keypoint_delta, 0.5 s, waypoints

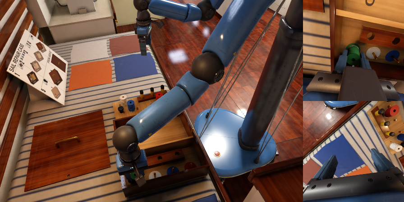R -63 548 952, 0 100 0, -21 0 -98, 94. L -103 702 339, 1 100 -1, 97 0 23, 35. Base. Camera 1484, -5 70 71, 100 7 0

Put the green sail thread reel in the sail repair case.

R500500500 L499505500497499500506499502 B500500500
